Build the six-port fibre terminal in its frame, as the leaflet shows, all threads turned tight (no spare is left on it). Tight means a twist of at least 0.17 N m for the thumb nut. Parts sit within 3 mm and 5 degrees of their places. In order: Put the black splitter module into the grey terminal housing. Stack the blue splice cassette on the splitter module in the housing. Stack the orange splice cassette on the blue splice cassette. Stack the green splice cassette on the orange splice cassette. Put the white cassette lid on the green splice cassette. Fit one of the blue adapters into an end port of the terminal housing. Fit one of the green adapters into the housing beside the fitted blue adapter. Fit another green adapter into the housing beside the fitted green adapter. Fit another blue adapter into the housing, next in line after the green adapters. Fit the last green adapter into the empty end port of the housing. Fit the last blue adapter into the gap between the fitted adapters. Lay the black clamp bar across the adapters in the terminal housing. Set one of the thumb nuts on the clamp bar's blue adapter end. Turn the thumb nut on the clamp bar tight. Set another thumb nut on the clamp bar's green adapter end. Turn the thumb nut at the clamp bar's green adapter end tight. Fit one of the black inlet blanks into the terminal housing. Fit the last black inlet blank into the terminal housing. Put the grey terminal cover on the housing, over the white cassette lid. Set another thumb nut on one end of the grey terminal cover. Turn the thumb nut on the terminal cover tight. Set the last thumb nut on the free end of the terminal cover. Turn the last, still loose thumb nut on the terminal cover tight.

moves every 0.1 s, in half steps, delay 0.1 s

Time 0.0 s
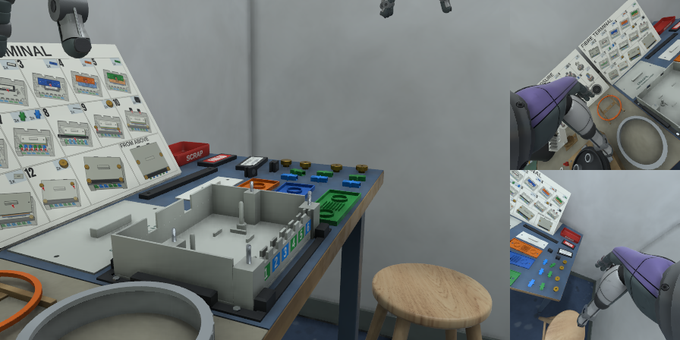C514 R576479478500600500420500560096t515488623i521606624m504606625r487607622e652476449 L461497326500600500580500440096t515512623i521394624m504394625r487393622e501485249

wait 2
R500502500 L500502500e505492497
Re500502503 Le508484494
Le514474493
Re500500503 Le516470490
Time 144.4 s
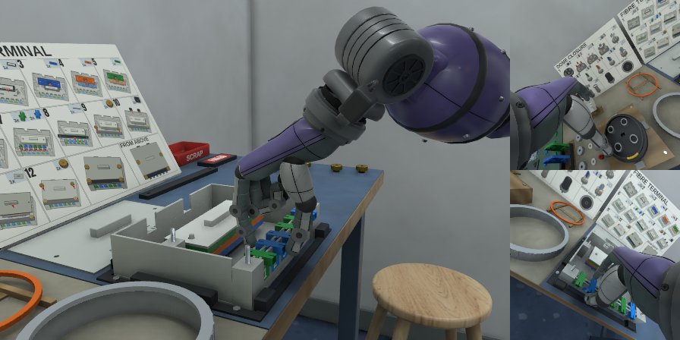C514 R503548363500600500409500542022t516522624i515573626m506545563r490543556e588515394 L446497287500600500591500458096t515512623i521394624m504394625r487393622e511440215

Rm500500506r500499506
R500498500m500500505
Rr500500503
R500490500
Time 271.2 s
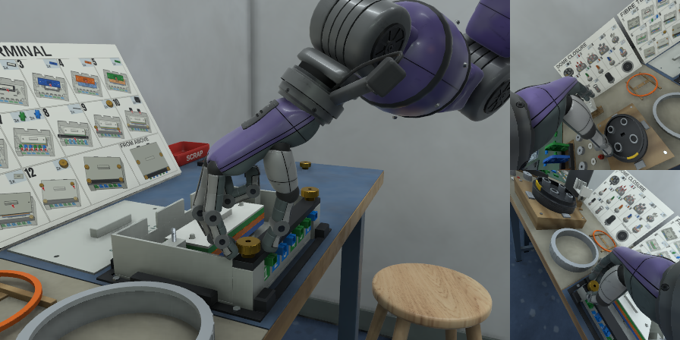C514 R497543350500600501402500481024t515527624i524565625m506567625r490541558e574508406 L446497287500600500591500458096t515512623i521394624m504394625r487393622e511440215

R500498500498382499500r500499506
R497498503497382500500r500500505
R497500503497388497500
R497498503497388497500
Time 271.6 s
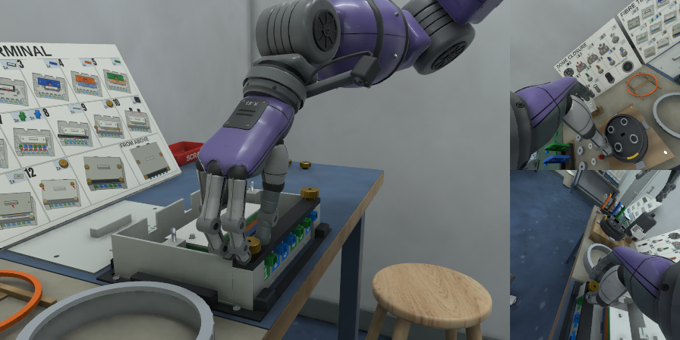C514 R497543350499600501448501415027t515526624i524568625m506568625r490540565e563492422 L446497287500600500591500458096t515512623i521394624m504394625r487393622e511440215

R498498499498384499500i499501500
R500498497498380499500t500504500i499496500m500495500
R500498497498380499500i500496500
R500498497498396499500m500495500
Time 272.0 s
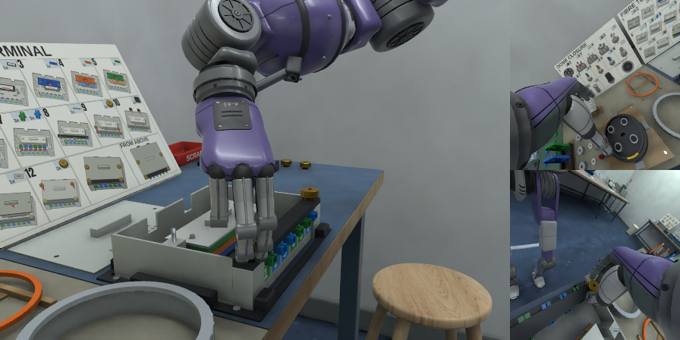C514 R497543351499600501526501403023t515528624i523566625m506566625r490540566e547484418 L446497287500600500591500458096t515512623i521394624m504394625r487393622e511440215

R500498497498420499500t500503500i500496500m500495500
R500498497501448498500t500498500m500495500
R501498498501478498500i500496500m500495500
Rt500501500i500501500m500499500
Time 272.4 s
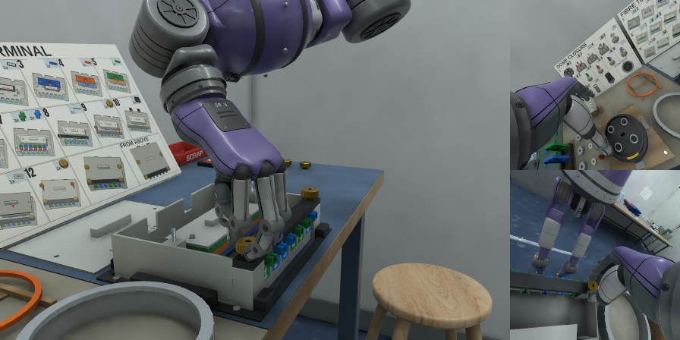C514 R497543350500600500568500427019t515528624i524562625m506560626r490540566e536481408 L446497287500600500591500458096t515512623i521394624m504394625r487393622e511440215

Rt500507499i500499500m500498499
Ri499499499m500498498r500500497
R500500500500510500500m500497498
R500500500500524500500t501506498i500497499m500496498r500500497
R500500500500554500500t501508498r500500497
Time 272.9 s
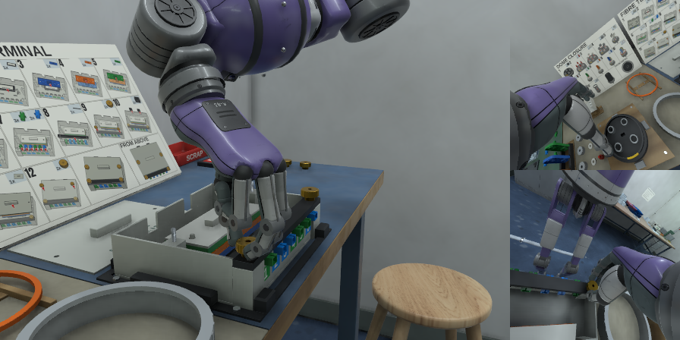C514 R497543350500600500567500426017t515529624i523562625m506560625r490541563e535481408 L446497287500600500591500458096t515512623i521394624m504394625r487393622e511440215

R500502500500590500500i500497499m500495498e562516556
R502502501500612500500t501509498i499497499r500501497
R502500501500618500500t502510498i499496499m499494498r500501497
R502500501499616502500t502511497m499494497
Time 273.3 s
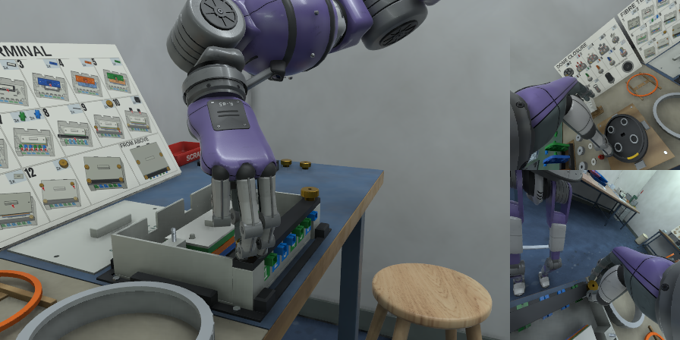C514 R497543350500600501519501402016t514530624i524561625m507560625r490541560e546484417 L446497287500600500591500458096t515512623i521394624m504394625r487393622e512440215

R501500498497614500500i499495499m499493497r500501498e587542520
R504500498499612502500t502511497r500501498e586562490
R503500497499616502500
R501500498500620503500m500494498r500501499
